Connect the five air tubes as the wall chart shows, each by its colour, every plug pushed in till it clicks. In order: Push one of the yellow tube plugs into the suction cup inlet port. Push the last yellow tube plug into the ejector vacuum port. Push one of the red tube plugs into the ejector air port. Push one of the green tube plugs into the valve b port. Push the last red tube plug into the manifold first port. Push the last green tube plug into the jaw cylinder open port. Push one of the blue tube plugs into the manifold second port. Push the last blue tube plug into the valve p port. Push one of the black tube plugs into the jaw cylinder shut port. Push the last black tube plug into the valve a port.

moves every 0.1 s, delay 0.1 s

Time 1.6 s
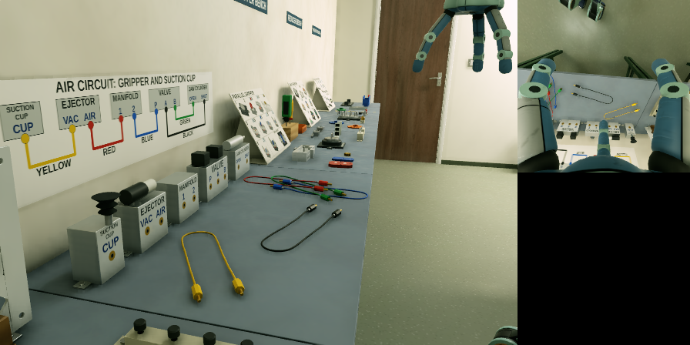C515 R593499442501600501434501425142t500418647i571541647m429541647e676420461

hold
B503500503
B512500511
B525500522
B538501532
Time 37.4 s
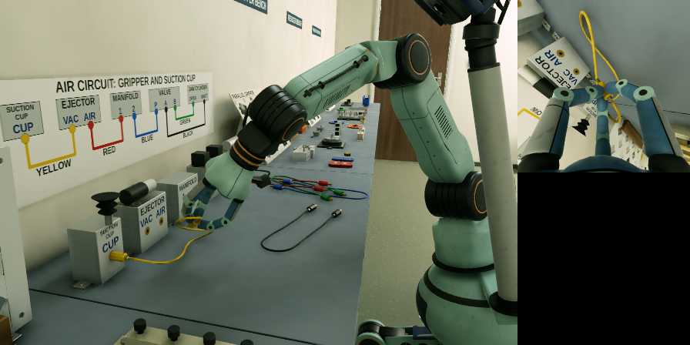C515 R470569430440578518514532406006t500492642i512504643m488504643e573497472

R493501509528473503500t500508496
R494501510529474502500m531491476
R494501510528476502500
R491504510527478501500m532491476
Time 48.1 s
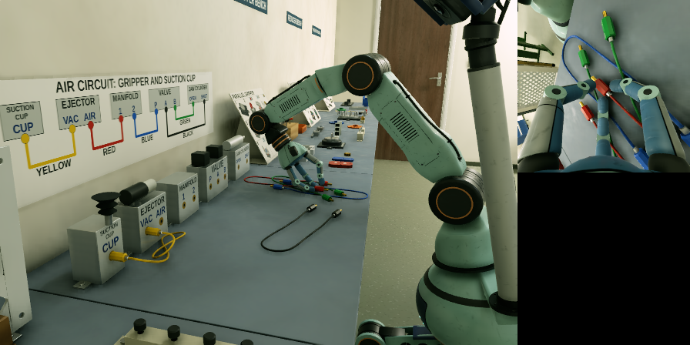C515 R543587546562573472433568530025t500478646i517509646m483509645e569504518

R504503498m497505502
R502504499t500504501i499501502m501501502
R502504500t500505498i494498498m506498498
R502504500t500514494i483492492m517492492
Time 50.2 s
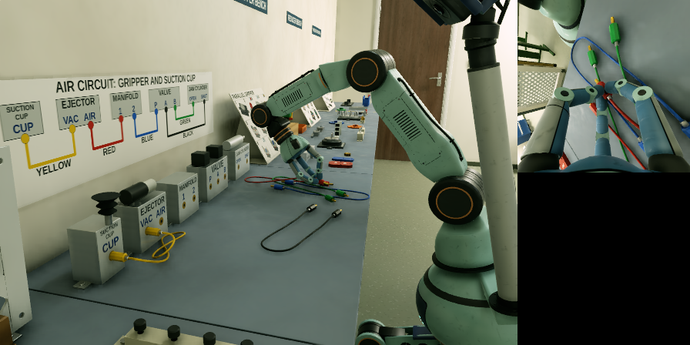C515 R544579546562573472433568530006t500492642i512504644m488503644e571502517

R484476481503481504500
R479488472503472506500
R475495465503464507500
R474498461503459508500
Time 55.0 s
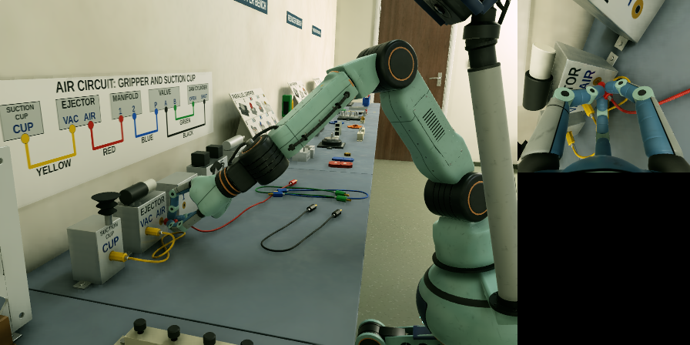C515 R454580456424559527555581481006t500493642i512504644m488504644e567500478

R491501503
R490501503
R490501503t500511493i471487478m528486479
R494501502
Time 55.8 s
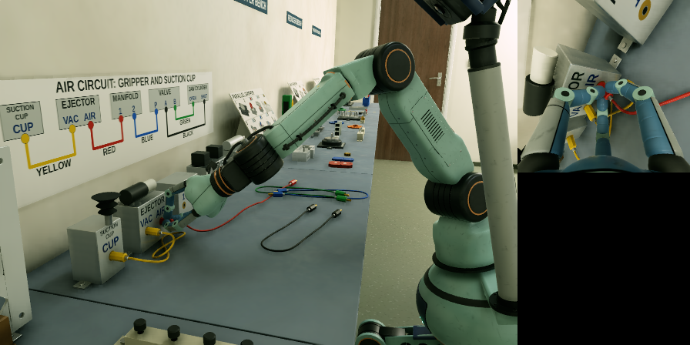C515 R452580457424559527555581481005t500494641i512504644m488504644e566501478

hold
Rt500514491i472489479m528488480
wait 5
Rt500507495i485494491m515494491
Rt500499500i499500500m501500500
Rt500498500i501501500m499501500
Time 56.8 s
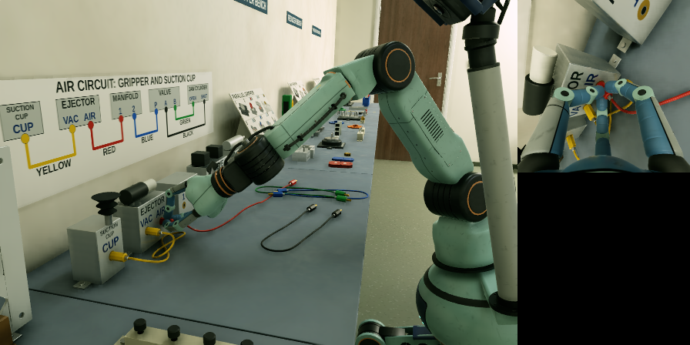C515 R452580457423559527555581481006t500493641i513503645m487504644e566501478

hold
Rt500499500i500501499m500501499
R501500499t500497500i502502499m498502499
Rt500490503i506506501m495505501
Rt500489504i507508502m494506502
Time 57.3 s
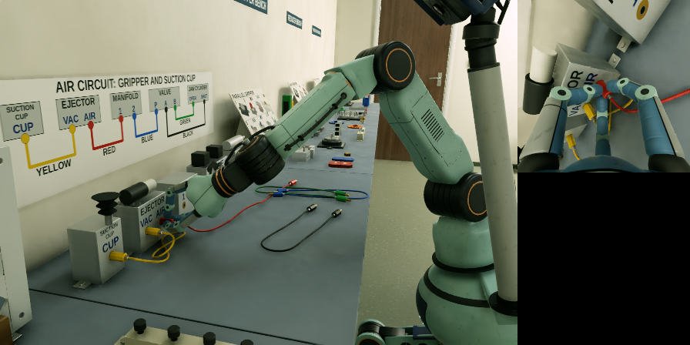C515 R452580457424559527555581481014t500489642i516505644m485506644e566501478

Rt500491504i504506502m496505502
Rt500495502i502502501
R503496500t500497501
R508491498t500497501
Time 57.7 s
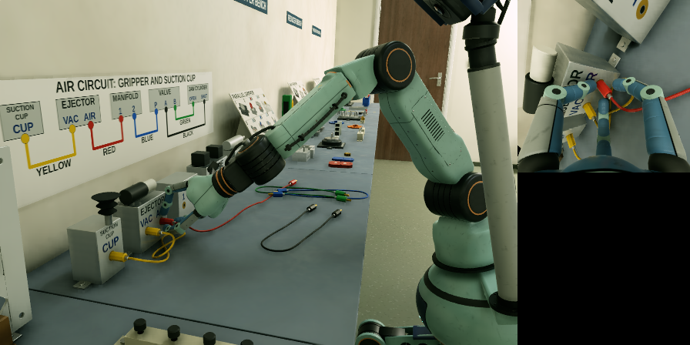C515 R452579457424559527555581481029t500479646i521512646m480511646e567501478

R515486497
R520482497499502499500i500501500
R522483501496506499500
R522490508493511499500
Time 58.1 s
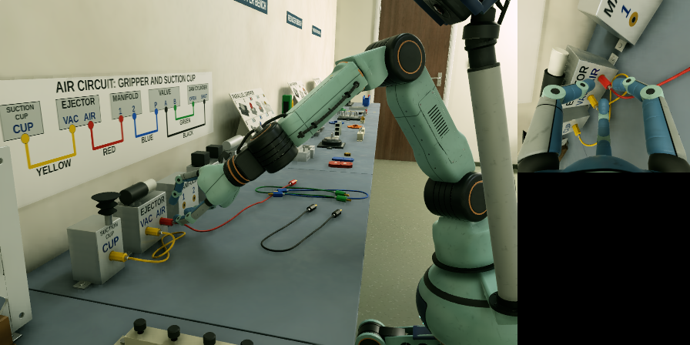C515 R460573456424559527555581478031t500476647i521512646m480511646e572497479

R524495515490517498500
R528499522488523497500
R529500525487527497500
R531501526486529497500
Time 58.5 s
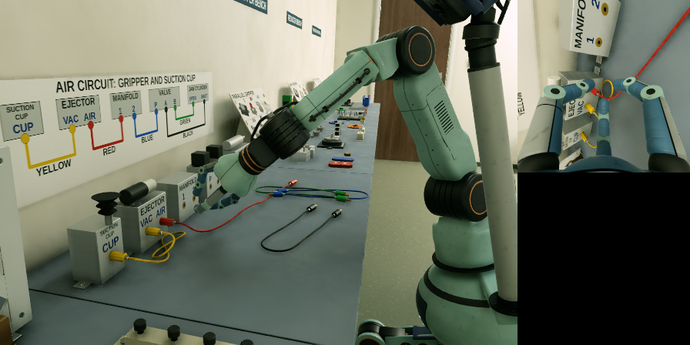C515 R471571464435566537547574451031t500476647i521512647m480511646e578493482

R531501527487530498500
R532501528488532498500
R531501528488532497500
R531500528489533496500
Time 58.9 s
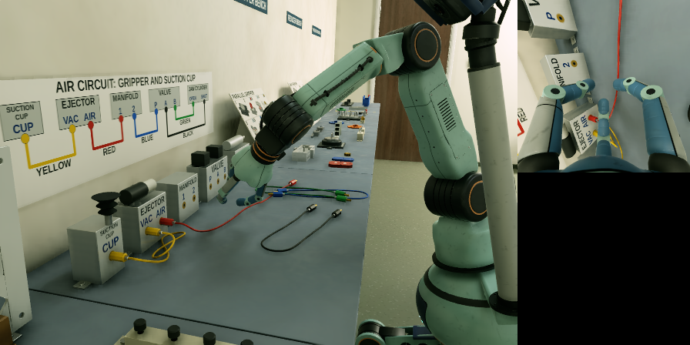C515 R486572476456576548519560422031t500476647i521512647m480511646e582491486

R531500528490534496500
R530501527491534496500
R531501529492536496500
R530501529493537496500
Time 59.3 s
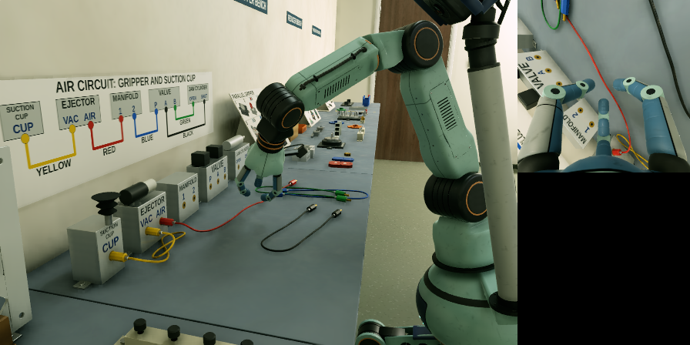C515 R502572490489586551473546416031t500476647i521512647m480511646e585489489

R530501529494538495500
R531501529494539494500
R531501530495539493500
R530501530496539491500
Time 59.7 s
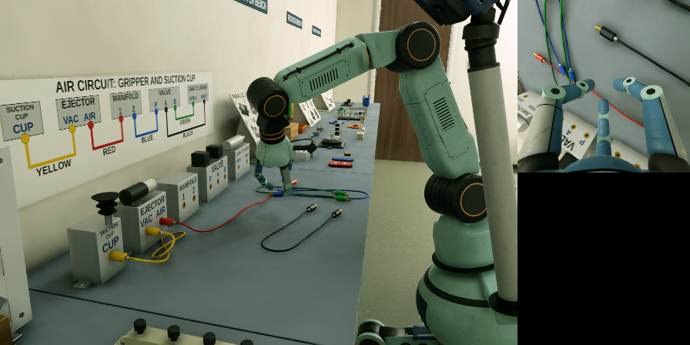C515 R517572502522589539434543439031t500476647i521512647m480511646e584490493

R530501530497541490500
R530502531497542489500
R530502531498542488500
R530502531498542487500
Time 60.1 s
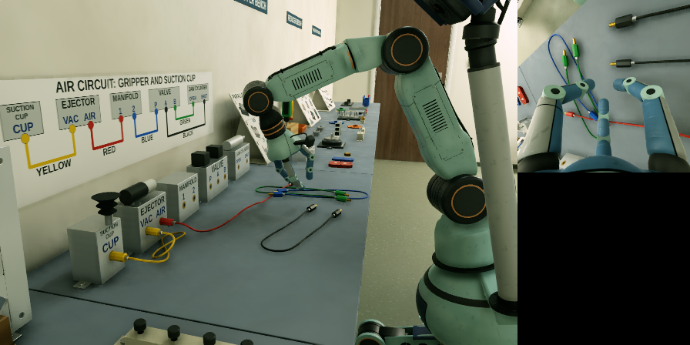C515 R530573513550586514417552479031t500476647i521512647m480511646e581491496

R530502530497541486500
R530502529496539485500
R526504526496534486500
R520508520497526489500
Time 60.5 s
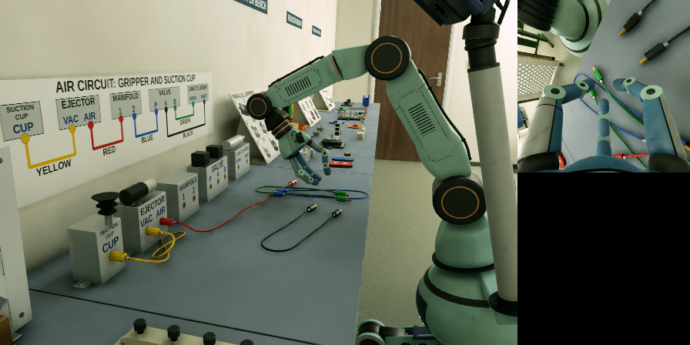C515 R543573524564573474431568525031t500476647i521512647m480511646e577495505

R513513513498517492500
R507517506499509496500
R502515502
R501509500
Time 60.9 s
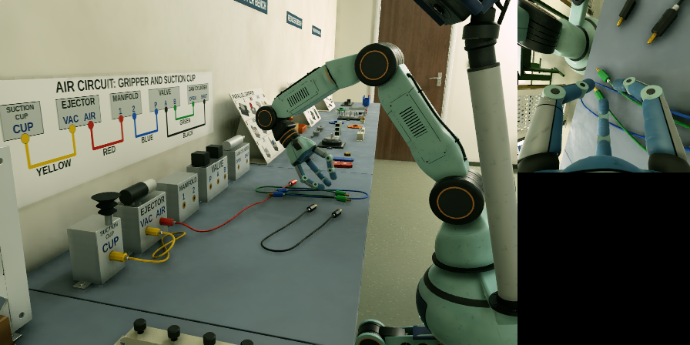C515 R548580528562566458445575537031t500476647i521512647m480511646e574498513

R500505500500500500500
hold
hold
R500500500
hold
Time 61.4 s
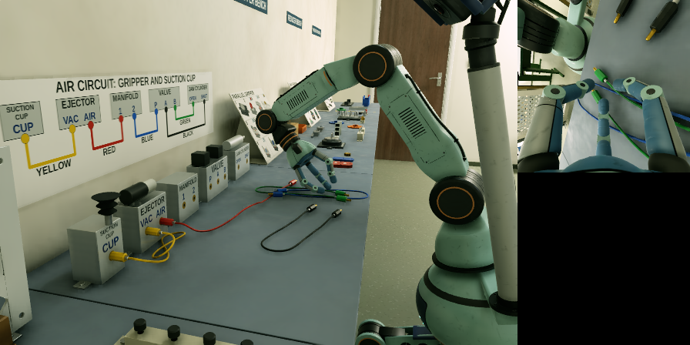C515 R548581528562566458445575537031t500476647i521512647m480511646e573499513

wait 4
R505500496t500502499i498498499m502499499
R512500492501499501500t500506498i493496497m507496497
R520500486502499502500t500502499i498499499m502499499
R526500481502499503500t500504498i495497498m505497498
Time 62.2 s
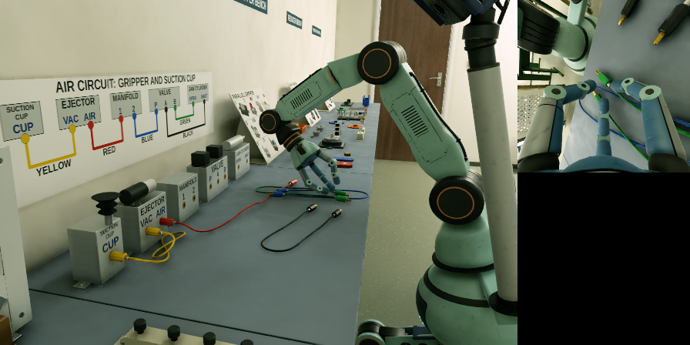C515 R552581526562567459444574537023t500480645i517510645m484509645e576497511

R525503482501498502500t500497501i503502502m497502502
R519506487501499502500t500501500i499499500m501500500
R510510493t500504499i495497498m505497498
R504511498t500507498i492495497m508496497
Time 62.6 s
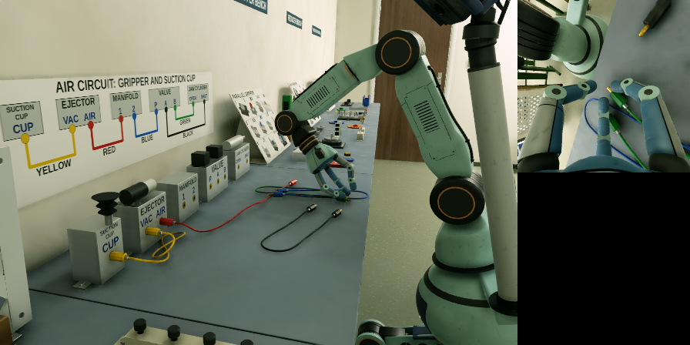C515 R561583519560570461441572537023t500480645i517510645m484509645e584491505

R500510500t500497502i503502502m496502502
R499508501
R495505503m492506504
R491502506
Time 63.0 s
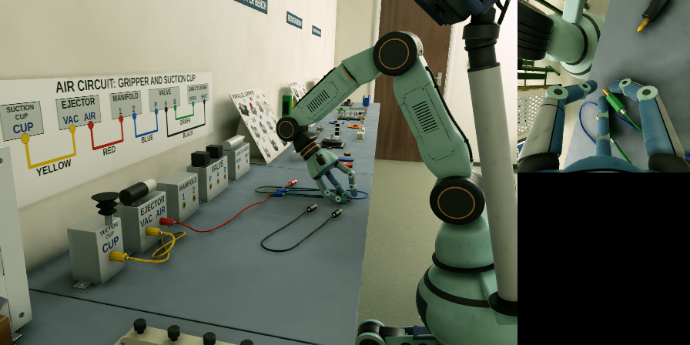C515 R561587519560570461441572537022t500479647i516508645m484507645e583492506

R487501508i503504502m496506502
R487501508i503505502
R491501505i503505502m497507502
R497501502i503506502m497508502
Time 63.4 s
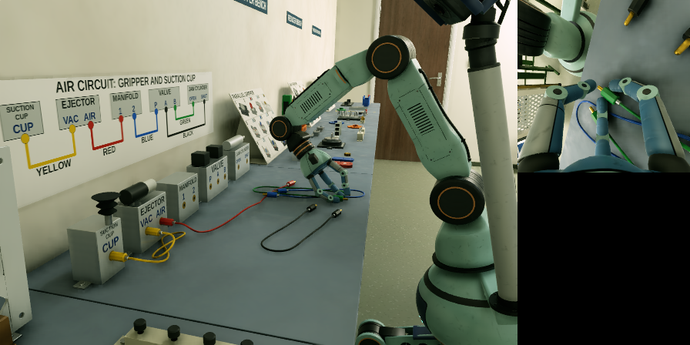C515 R557587522560570461441572537025t500478647i518508646m481507646e580494508

R501501499m497508502
R503501498i504507502m497509502
R503503499
R502506499i504506502m498508502
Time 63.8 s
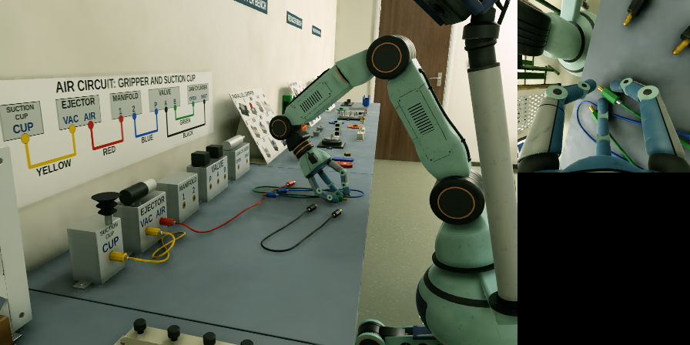C515 R557586522560570461441572538026t500478647i518510646m481510646e580494508

hold
Ri504507502m497509503
Ri504508502m497510503
Ri504509502m497511503
Ri504509503
Rm496512504
Ri504510503
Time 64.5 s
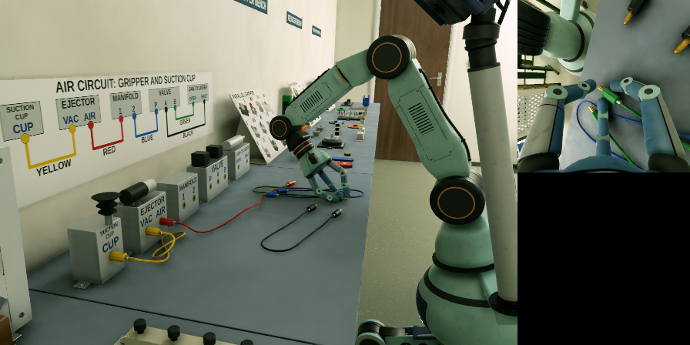C515 R557587522560570462441571538026t500478647i519509645m482509645e580494508

Rm496513504
hold
Ri504511504
Rm495514504
hold
R501505499500499500500i505512504m495514504
R500503499500497500500i505512503m495515503
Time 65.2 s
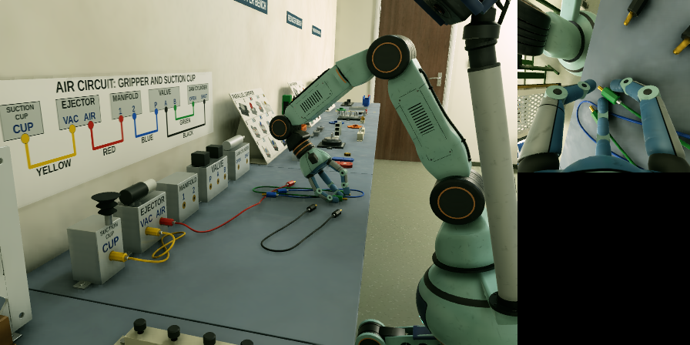C515 R557586522560570462441571538026t500478647i518509646m482509646e580494508

R498502499499494500500m495515503
R496503500499490500500i506512503m495515503
R494504501500488500500
R493505501501488500500
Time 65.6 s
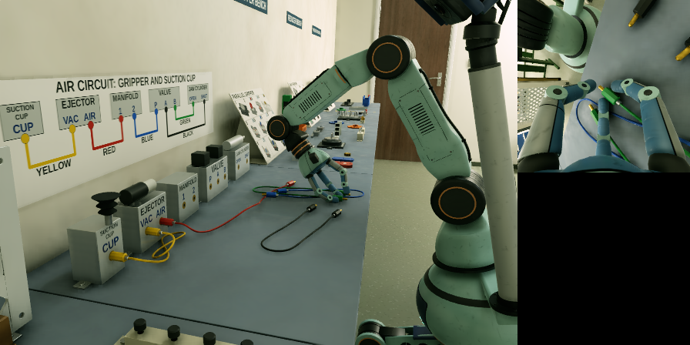C515 R556586522564569467438572532027t500478647i518511647m481511647e579494507

R494506501500491500500i507510503
R495507501500494501500t500502500i504509503m498512503
Rt500504499i498501500m504502500
Rt500509496i489496495m511497495
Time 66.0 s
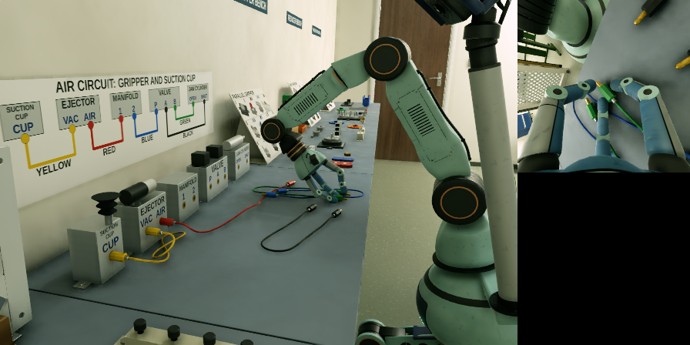C515 R555586523568569476435572523026t500479647i519509647m481508647e577495507

R498505500t500514494i481493491m519493491
Rt500512495i484494492m516494492
Rt500504498i491498496m510498496
Rt500507497i487496494m514496494
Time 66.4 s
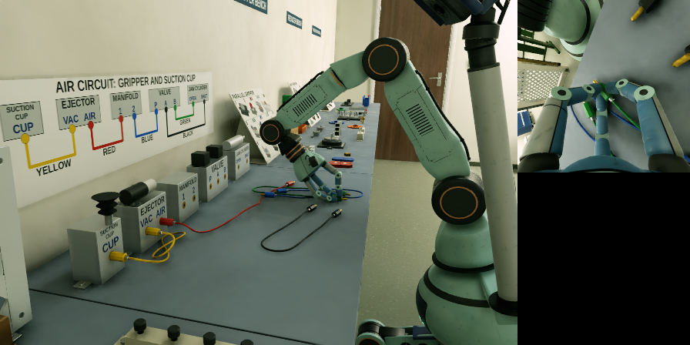C515 R554588523568570476434572523010t500488644i512504644m487504644e576495507

Rt500515492i478490486m523491486
Rt500518489i474488482m527489481
Rt500519489m527489481
Ri474489482m527489481
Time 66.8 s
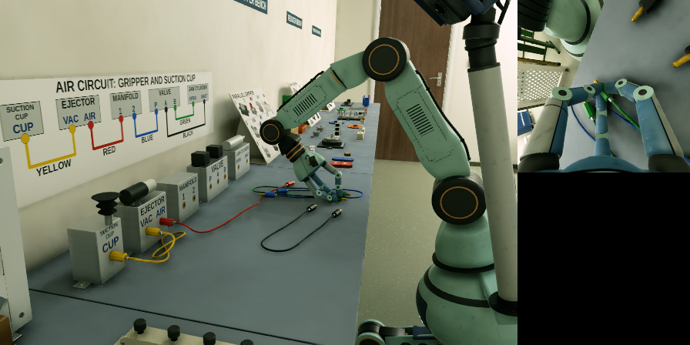C515 R554588523568570476434572523009t500489643i512503643m487503644e577495507

hold
R500503500
hold
hold
R500499500t500518489i473489481m528489480
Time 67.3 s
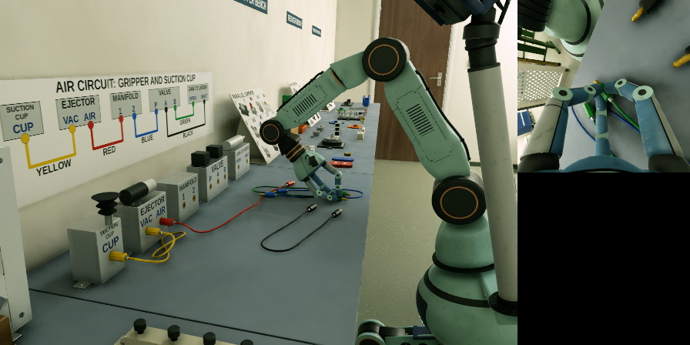C515 R554588523568570476434572523008t500489643i512503643m487502644e576495507

R499493500
R498480500
R497468501500499501500
R494463502501495504500
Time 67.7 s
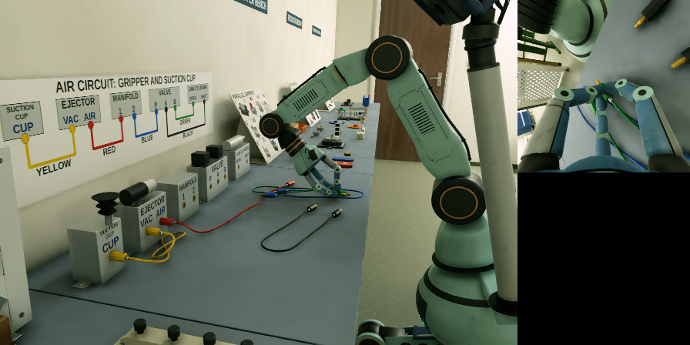C515 R553581523567570476434571523006t500492642i512504644m487503644e578494506

R491464502502491507500
R489475502504483513500
R486486503506475518500i473487479m528488479
R483493504507468521500
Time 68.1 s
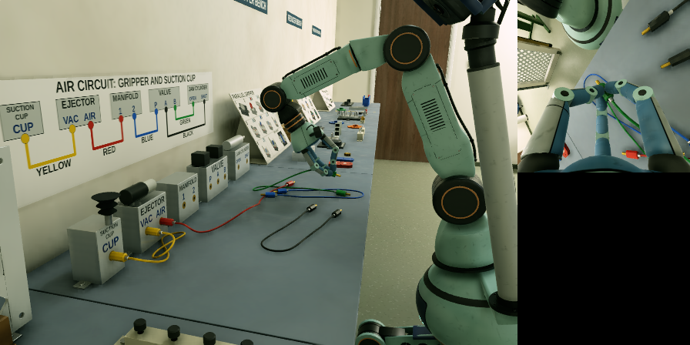C515 R549569525559581493420559511006t500492642i512504644m487503644e587489501

R481497506508463522500
R481499506508461520500
R480499506508460518500
R480500506509460515500
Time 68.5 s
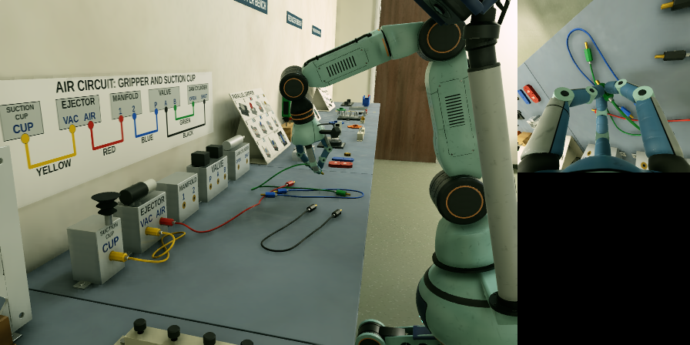C515 R539568528526593527412534467006t500493642i512503644m487503644e602484495

R481500506510461513500
R480500507511462510500
R480500508512463508500
R480501508513464507500
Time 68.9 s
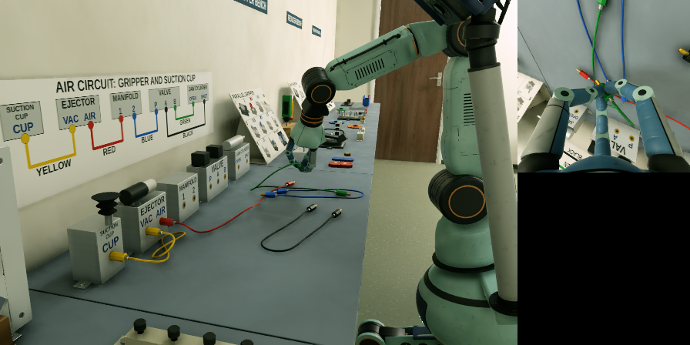C515 R529568532488589545439529426006t500493642i512503644m487503644e616482493

R481501508514466506500
R481501508515466504500
R480501508516467502500
R480501508516469502500
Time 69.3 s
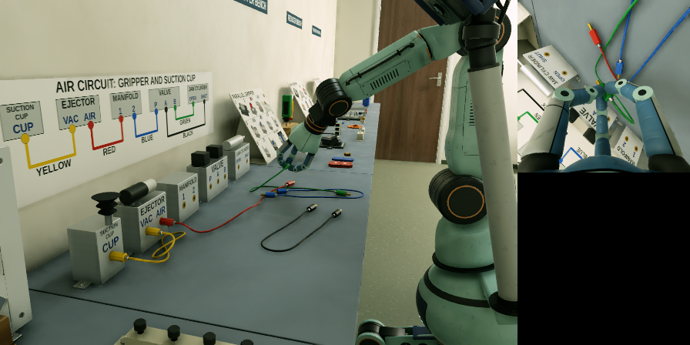C515 R519568535457577548481544412006t500493642i512503644m487503644e623482491

R480501509516469501500
R480501510516470500500
R480500510516472500500
R484501508513477500500
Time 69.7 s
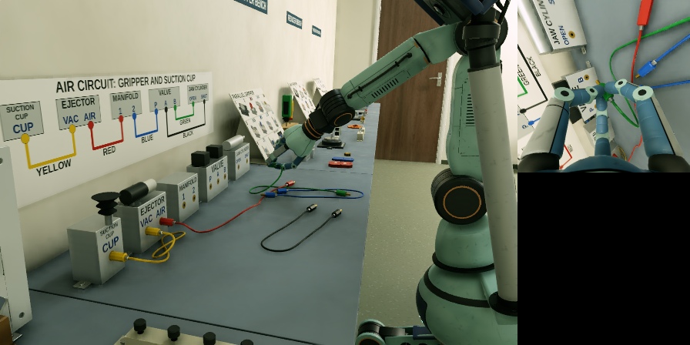C515 R510568539436566540519564425006t500493642i512503644m487503644e621482489

R489501506509483499500i472488480
R491500506508487500500
R491499506508488500500
R487500507509484501500
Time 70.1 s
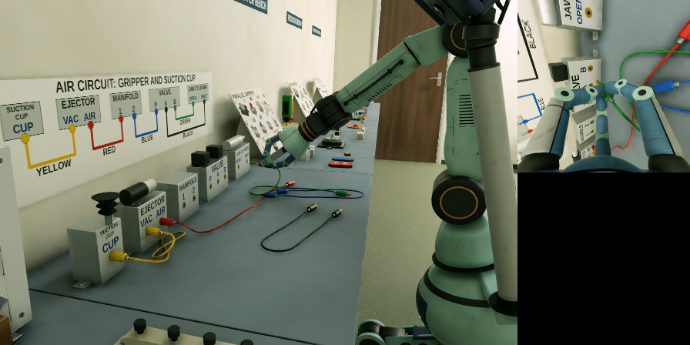C515 R504568541428562531538573443006t500493642i512504644m487503644e615482489

R482503509511479501500
R478510510511481500500
R476517509508486500500
R477521508504491501500
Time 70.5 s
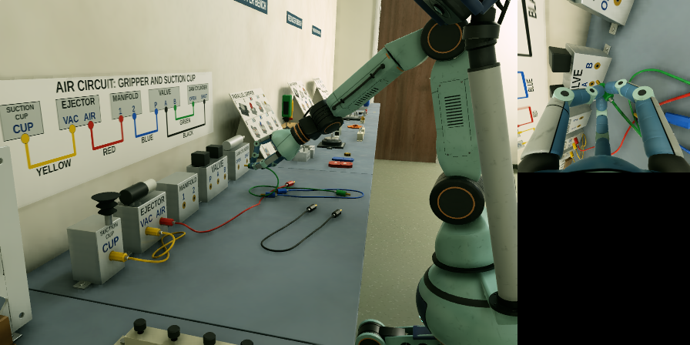C515 R495571544421558519551579467006t500493642i512504644m487503644e606483492

R480522507502496501500
R485517505
R492510502
R497504501
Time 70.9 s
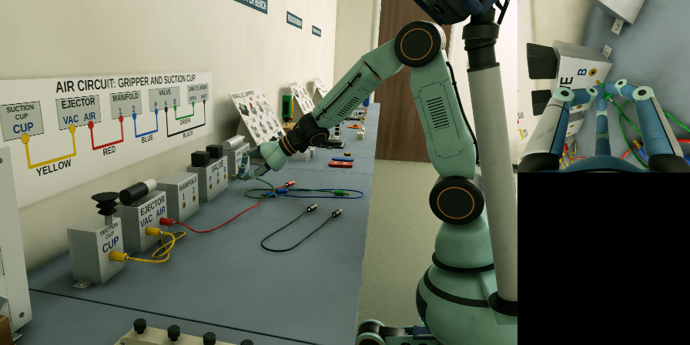C515 R487580546420558516552581472006t500493642i512504644m487503644e594487500

hold
hold
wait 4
R497500501500501500500
R494500501500502500500
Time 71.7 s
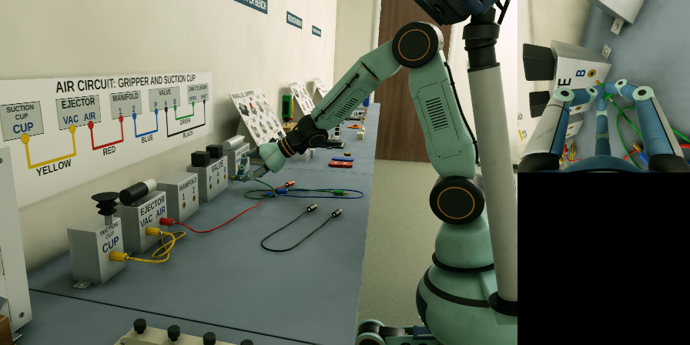C515 R487580547420557516552581472006t500493642i512504644m487503644e592487500

R493500501500502500500
R494500501500502500500
R494500501
R495500501
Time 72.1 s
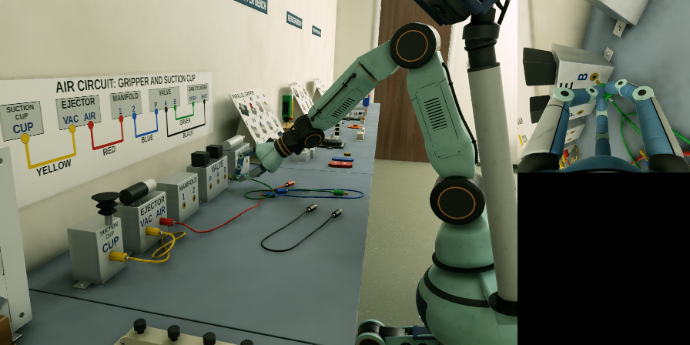C515 R484580547420557518551581470006t500493642i512504644m487503644e591488501

R495500502
R495500502
R495500502
R495500501t500514492i472488479m529488479
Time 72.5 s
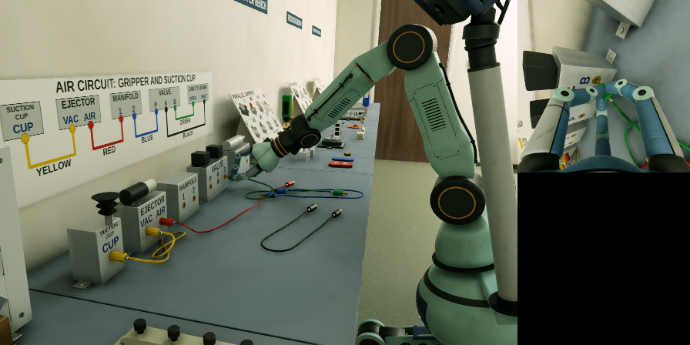C515 R482580548420557519551581470006t500493642i512504644m487503644e589488502

R494500502
R493501502
R491501503
R491501503t500512492i471488478m530487477
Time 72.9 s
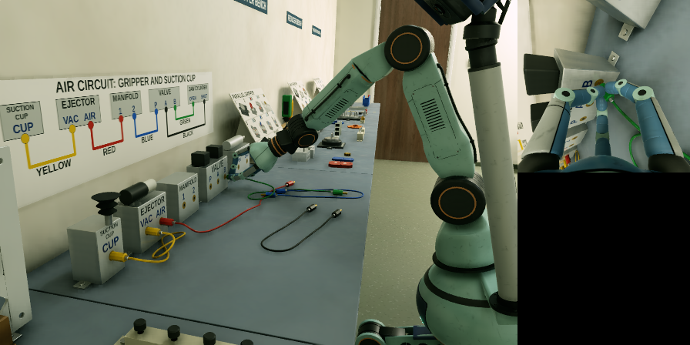C515 R480580548420557519551581470005t500494641i512504644m487504644e588489502

R490502503
R490502503
Rt500511493
Rt500512492i473487480m528487479
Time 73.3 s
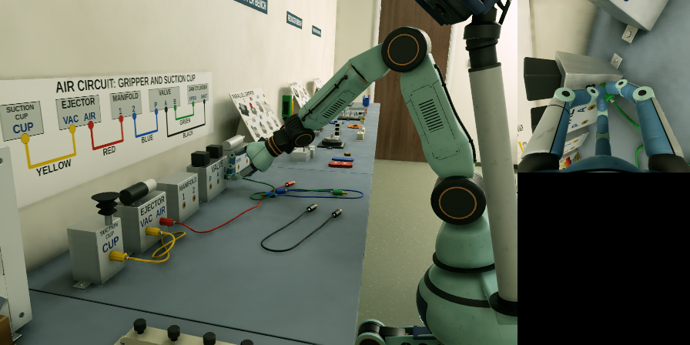C515 R478580549420557519551581470005t500495641i512504644m487504644e587490503

R497502501
R499501500
R501501499
R502501499
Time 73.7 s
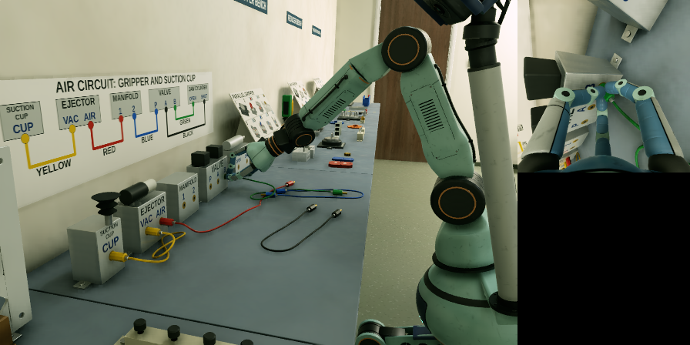C515 R479580549420557519551581470005t500494641i512503644m487503644e587489503

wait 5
Rt500507495i485494491m515494491
Rt500501500i499500500m501500500
Rt500498500i502501500m499501500
Ri501501500m499501500
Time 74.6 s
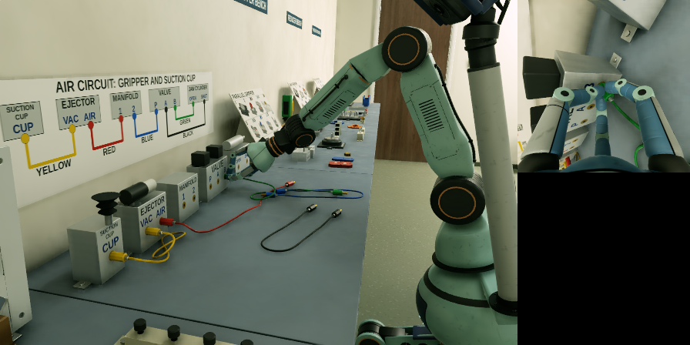C515 R479580549420557519551581470007t500493642i513503644m487503645e587489503

hold
Rt500498500i502502500m498502500
Rt500490503i505506501m495506501
Rt500486504i506507501m495507501
Ri504505501
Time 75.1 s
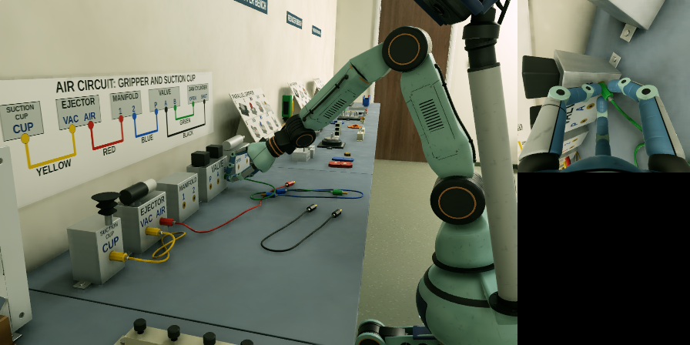C515 R479580549420557519551581470020t500485644i517507645m482508645e587489503

R500499500t500494502i502503501m498503501
R502496499t500494503
R507491498t500493504
R513485496500501499500t500493502
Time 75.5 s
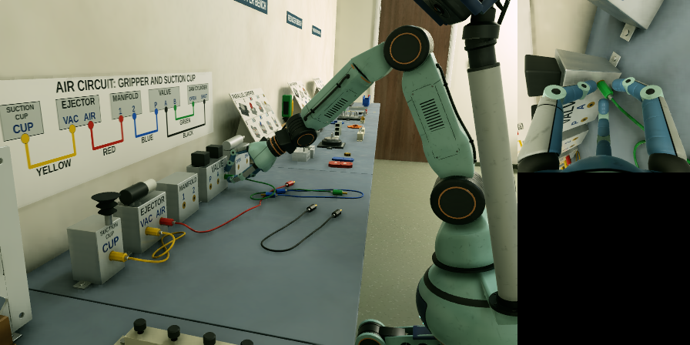C515 R480579548420557519551581470030t500478646i520511646m480512646e588489502

R518482495499502499500t500498500
R519484495499505498500t500501499
R517489497498510497500t500502499
R512495499497514497500t500502500
